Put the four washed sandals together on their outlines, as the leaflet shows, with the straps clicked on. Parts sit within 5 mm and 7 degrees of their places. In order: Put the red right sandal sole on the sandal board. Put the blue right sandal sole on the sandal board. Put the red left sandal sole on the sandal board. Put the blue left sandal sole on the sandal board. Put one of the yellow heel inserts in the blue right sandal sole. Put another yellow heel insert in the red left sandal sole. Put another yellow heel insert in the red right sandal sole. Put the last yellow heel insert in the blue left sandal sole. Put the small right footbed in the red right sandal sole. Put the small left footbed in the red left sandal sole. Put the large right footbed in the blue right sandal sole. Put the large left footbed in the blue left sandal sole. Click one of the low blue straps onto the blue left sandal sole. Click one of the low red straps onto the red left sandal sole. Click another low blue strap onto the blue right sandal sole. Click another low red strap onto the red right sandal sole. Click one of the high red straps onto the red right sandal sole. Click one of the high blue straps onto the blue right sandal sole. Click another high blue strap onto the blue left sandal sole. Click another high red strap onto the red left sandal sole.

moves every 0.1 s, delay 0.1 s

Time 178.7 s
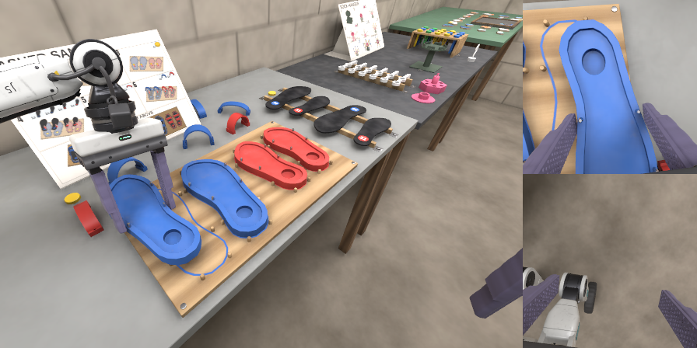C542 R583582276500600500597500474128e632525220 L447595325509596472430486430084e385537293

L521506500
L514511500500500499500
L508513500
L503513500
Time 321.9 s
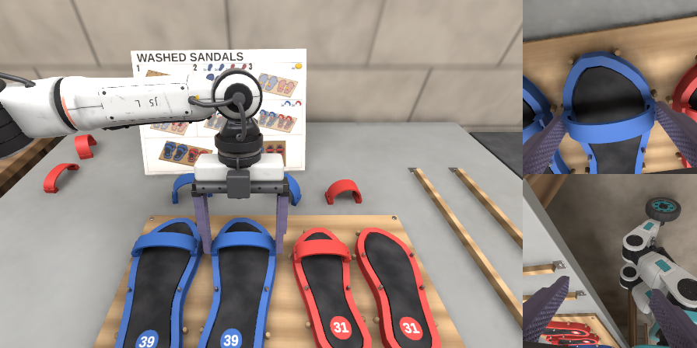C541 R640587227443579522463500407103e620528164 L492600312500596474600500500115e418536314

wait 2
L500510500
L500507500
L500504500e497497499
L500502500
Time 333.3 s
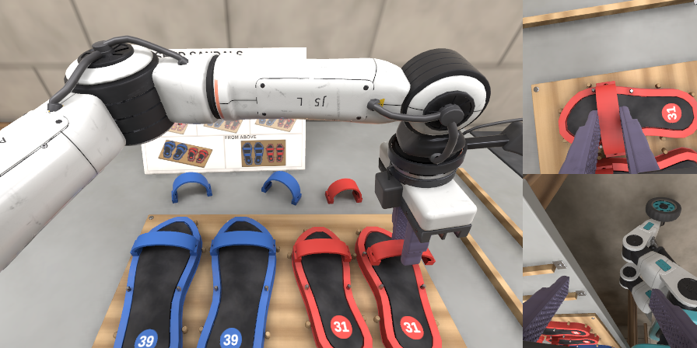C542 R640586227443579522463500407103e620528164 L557589305526597500500500400025e464528312

L500510510
L500512506
L500512503
L500511501
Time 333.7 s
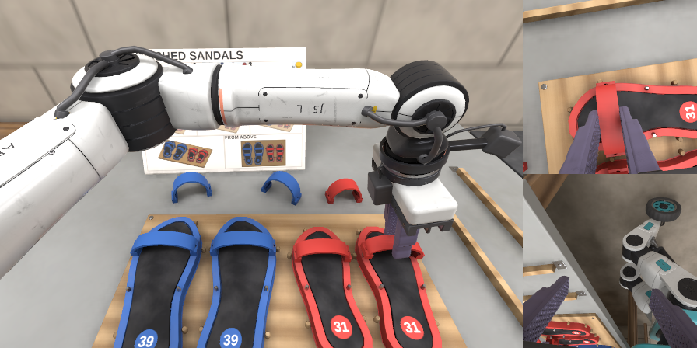C542 R640586227443579522463500407103e620528164 L557594309525597501500500400025e464531313

L500511501
L500510501
L500513501
hold
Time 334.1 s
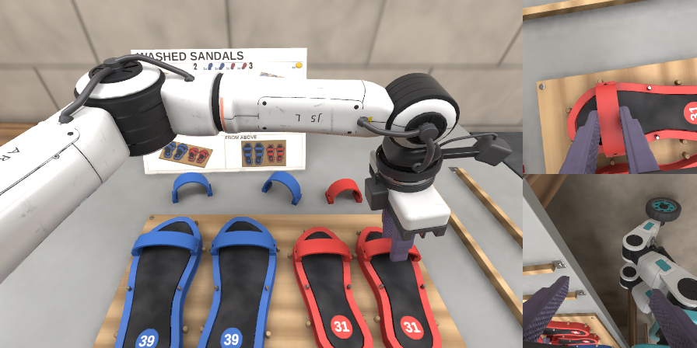C541 R640586227443579523463500407103e621528164 L557596310526597501500501400025e465532313

hold
L500510501
L500507501
L500504501
L500502501
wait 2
L500500500500500500500
hold
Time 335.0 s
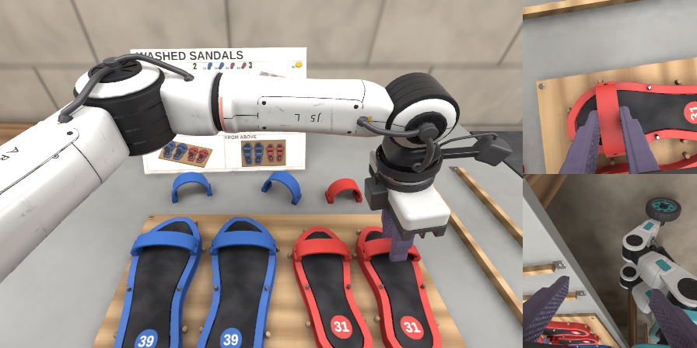C542 R640586227443579522463500407103e620528164 L557596309526597501500501400025e464532313

hold
hold
L500500500500500500519
hold
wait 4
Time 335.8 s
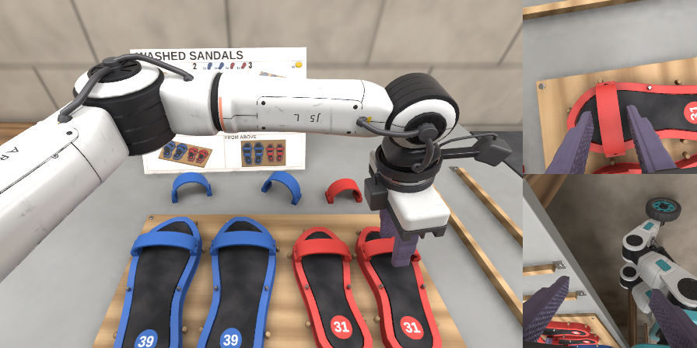C542 R640586227443579522463500407103e620528164 L557596309526597501500501400044e464532313

L500496500
L500484500
L499475503
L498473509
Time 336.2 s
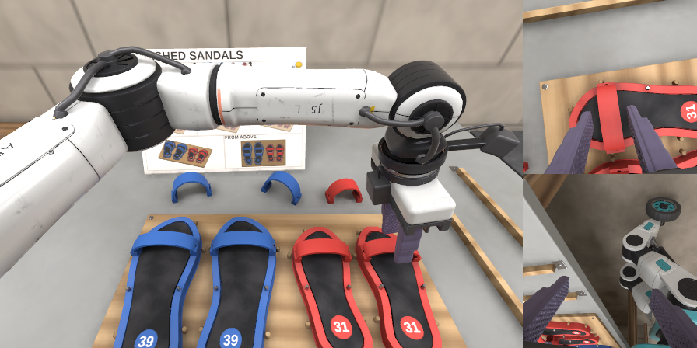C542 R640586227443579522463500407103e620528164 L557591309526597501500501400044e464531313

L494477519499499501500
L489485536499498500500
L485494551500497500500
L482499559500497500500
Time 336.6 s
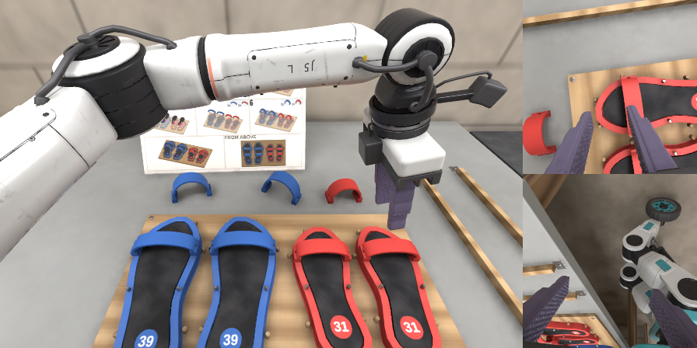C542 R640586227443579522463500407103e620528164 L553583321526597501502500400044e462527313

L482500559500497500500
L484501552500497500500
L487500541501498500500
L492500527501498500500
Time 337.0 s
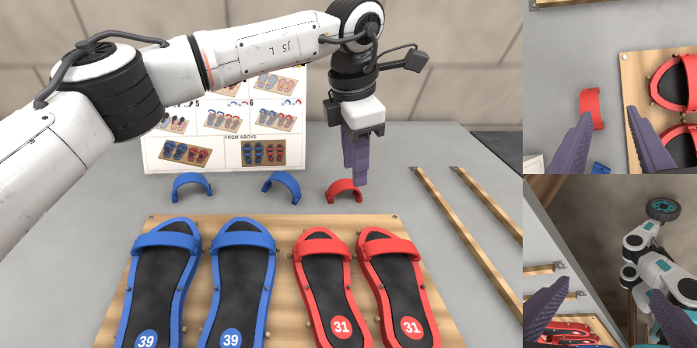C542 R640586227443579522463500407103e620528164 L545583345526597501507499400044e460528314

L496500515
L499500507
L500500502
L500500500501500500500
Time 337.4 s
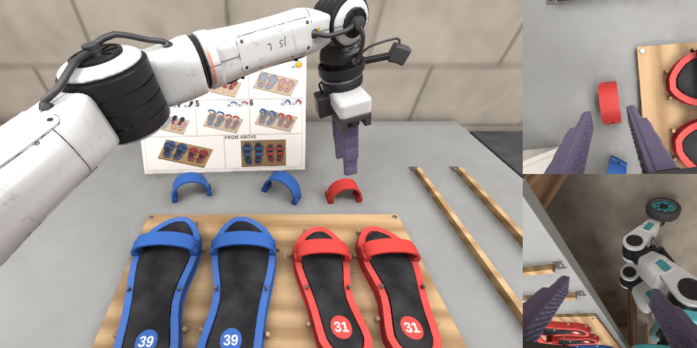C542 R640586227443579522463500407103e620528164 L544583351526597501508499400044e462529313

hold
hold
L505508501500500500510
L510516501500501500500
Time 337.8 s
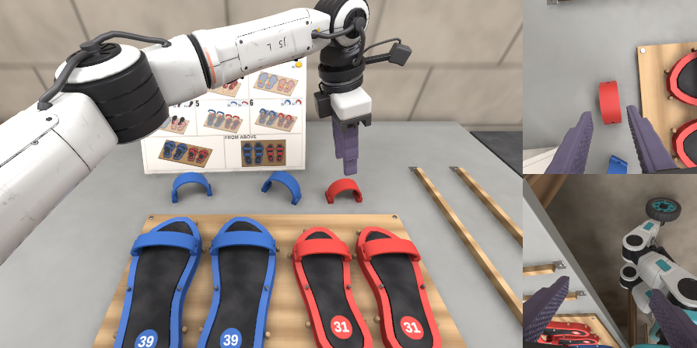C542 R640586227443579522463500407103e620528164 L544583351526597502508500400044e461529313

L511522501
L509525501500501500500
L505525501
L503522500
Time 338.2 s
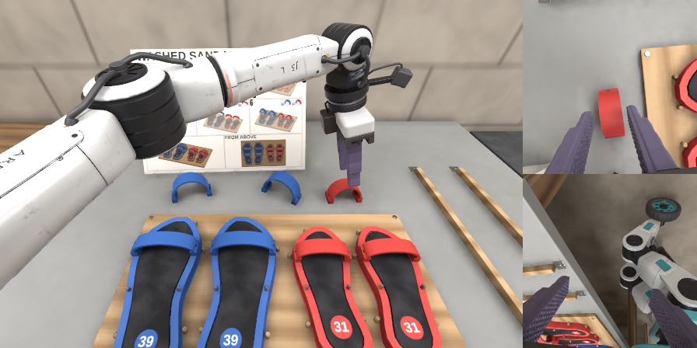C542 R640586227443579522463500407103e620528164 L548593352526597501506500400052e466533312

L501517500
L500512499
L500506500
hold
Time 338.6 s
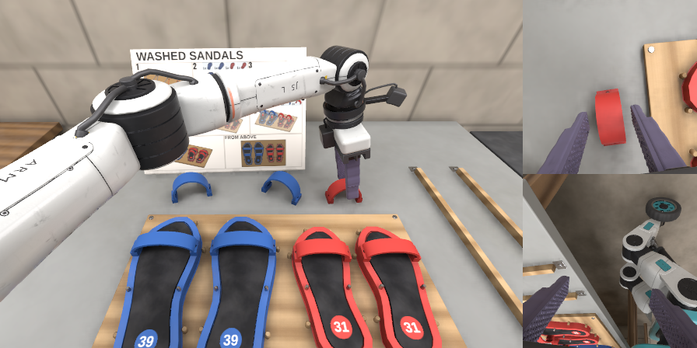C542 R640586227443579522463500407103e620528164 L548600351526597502506500400054e466537312

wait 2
L500500500500500500460
L500500500500500500460
L500500500500500500460
hold
L500500500500500500460
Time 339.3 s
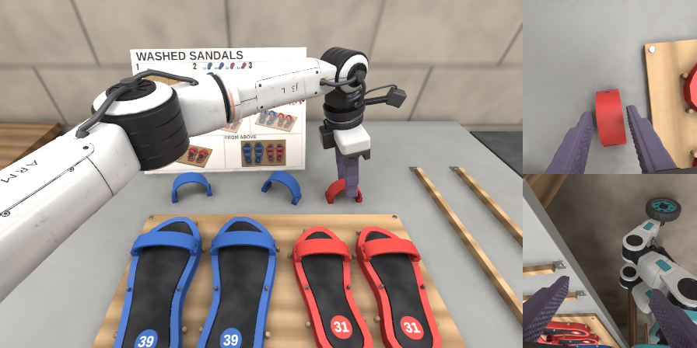C542 R640586227443579522463500407103e620528164 L548600352526597502506500400033e466537312

L500500500500500500490
L500494500500500500490
L500485500500500500490
L500475495
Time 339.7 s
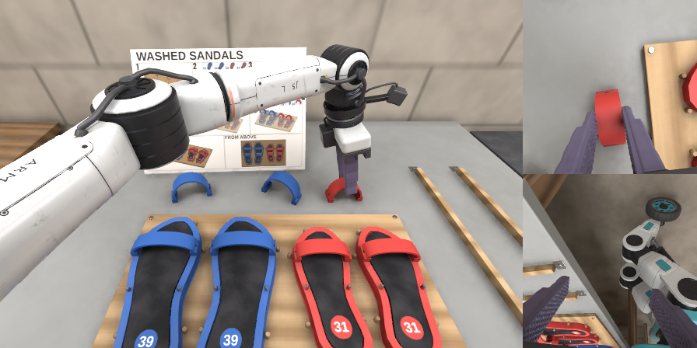C542 R640586227443579522463500407103e620528164 L548598352526597502506500400031e466537312

L502468486
L504468474500501500500
L506473460
L507479450500501500500
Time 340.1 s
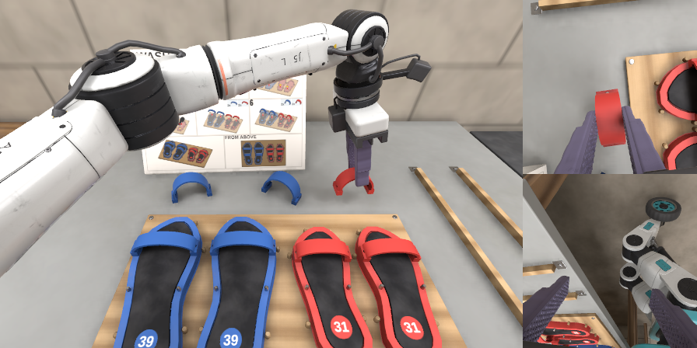C542 R640586227443579522463500407103e620528164 L550585343526597502506501400031e464530313

L508486445499502500500
L508491442
L508493441499501501500
L508496443499502501500
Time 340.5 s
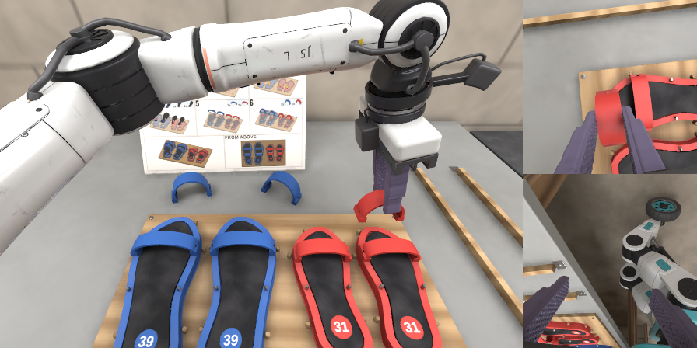C542 R640586227443579522463500407103e620528164 L553579319526597502504501400031e461525313

L508500446499502500500
L506506455499502500500
L504512468
L503514482499501500500
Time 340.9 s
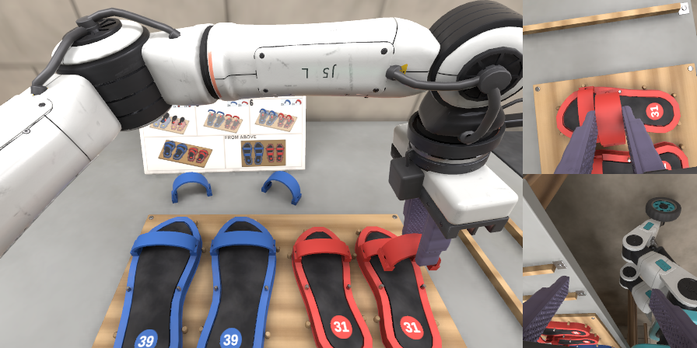C542 R640586227443579522463500407103e620528164 L556580298526597501501501400031e465523311

L501510493
L500505498500501500500
hold
L500501500
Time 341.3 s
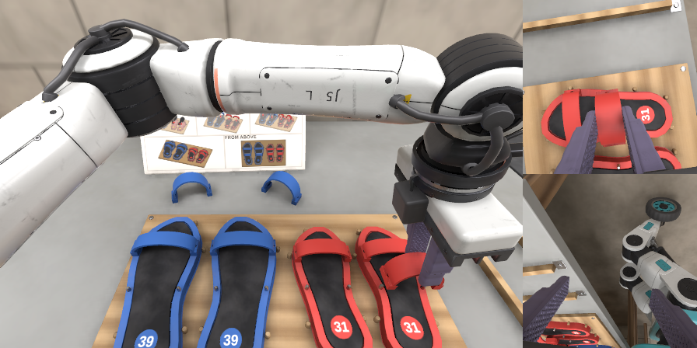C542 R640586227443579522463500407103e620528164 L557584295525597500500500400031e466525311

hold
hold
L500506501
L501512501
L501514501499500499500
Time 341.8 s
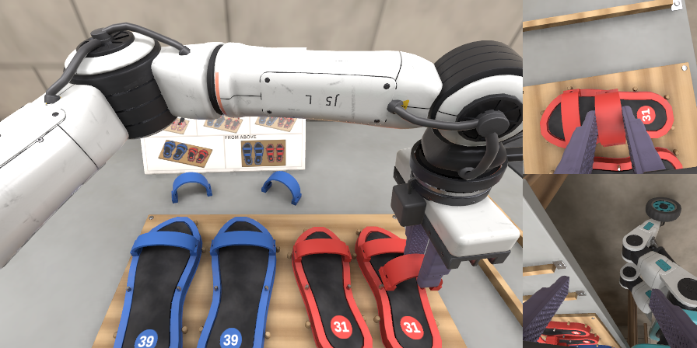C542 R640586227443579522463500407103e620528164 L557586295525597500500500400031e466525311

L500513500
L500512500
L500512500
L500511500
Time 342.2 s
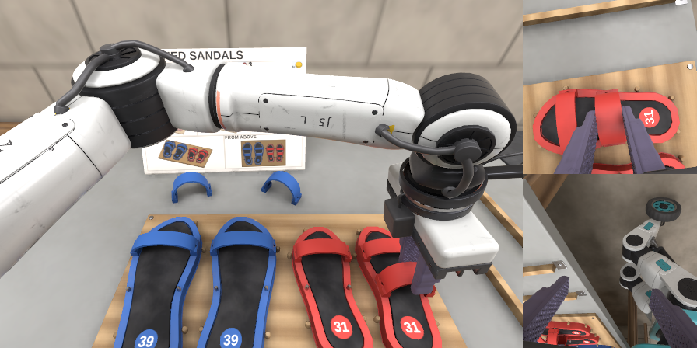C542 R640586227443579522463500407103e620528164 L557592295526597500500499400031e466529312

L500512500
L500513500
L500512500
L500509500
L500506500
L500504500
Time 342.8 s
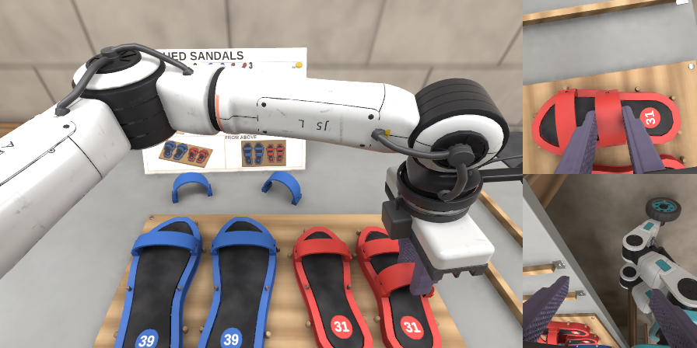C541 R640586227443579522463500407103e620528164 L557592295527596500500500400031e466530312

L500502500
L500501500
hold
hold
L500501500500500501519
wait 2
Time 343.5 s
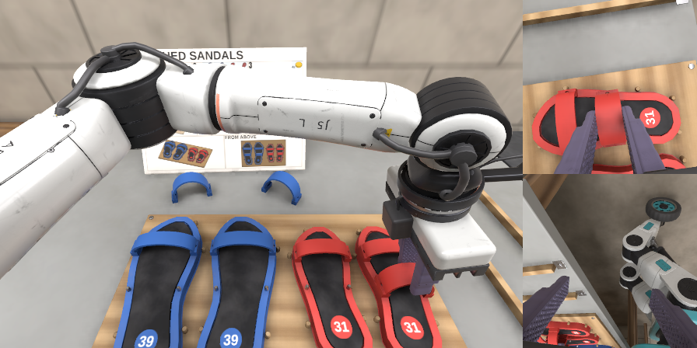C542 R640586227443579522463500407103e620528164 L557592295527596500500500400032e466529312

hold
hold
hold
L500493500
L500481500
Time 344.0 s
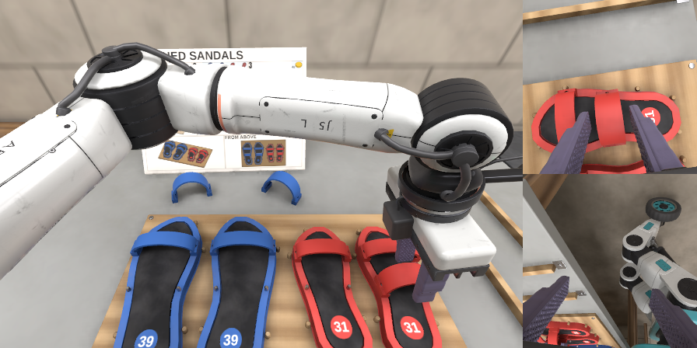C542 R640586227443579522463500407103e620528164 L557592295526597500500500400050e466529312

L497473502
L492472505500500501500
L480479513500499502500
L465488521500497503500
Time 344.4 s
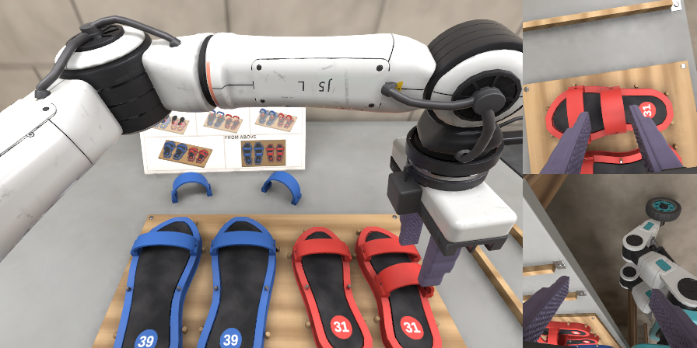C542 R640586227443579522463500407103e620528164 L554581296525597500500500400050e465524312

L452496529500496503500
L446500533500495504500
L444501534499495505500
L444501533499495505500
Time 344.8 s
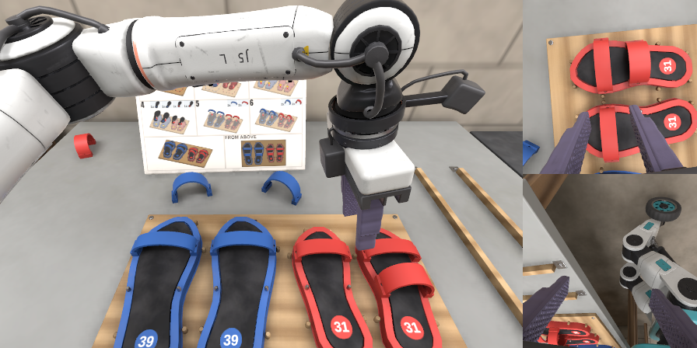C542 R640586227443579522463500407103e620528164 L533579309521598502507500400050e448523315

L444501533500495505500e455499498
L443501534500495505500
L443501534499495505500
L444502534499495505500
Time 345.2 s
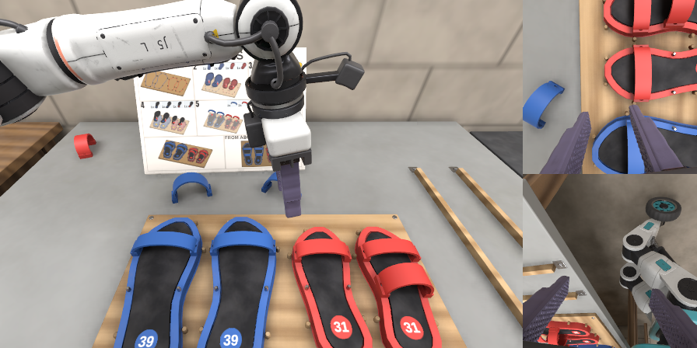C542 R640586227443579522463500407103e620528164 L508580324514599502515500401050e427524314

L444502534499495506500
L444501534499495506500
L444501533500495505500
L444501533500495505500
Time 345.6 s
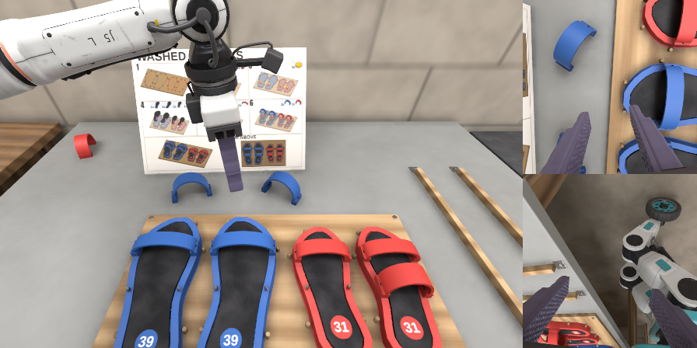C542 R640586227443579522463500407103e620528164 L484580339507600501522499402050e412526310

L448501531499495504500e480500490
L454501528499496504500e486498492
L465500521500497503500
L478500513500498503500
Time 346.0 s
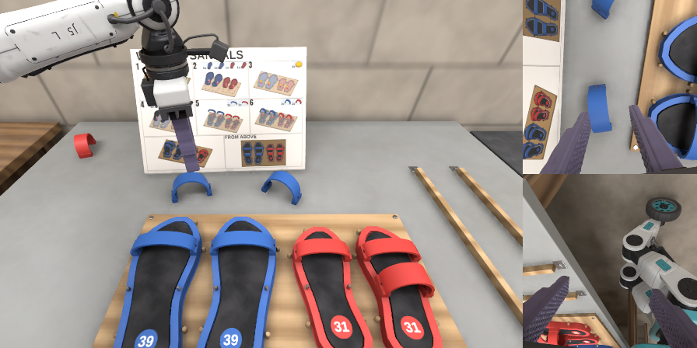C542 R640586227443579522463500407103e620528164 L462580351502600500528499404050e403526306

L489499507
L497499503
hold
hold
hold
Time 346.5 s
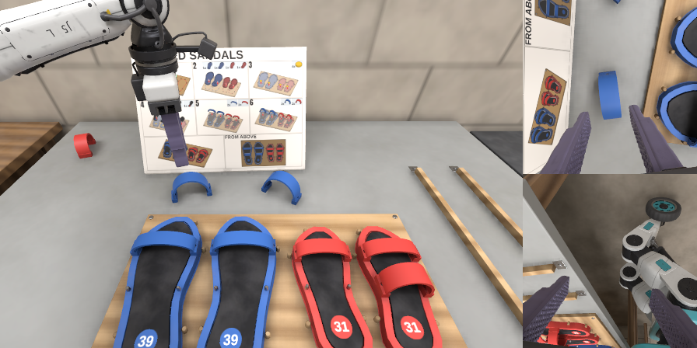C542 R640586227443579522463500407103e620528164 L458580354500600500530500404050e402526306

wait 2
L501501499
hold
L500500500
hold
L500501500
L500509500
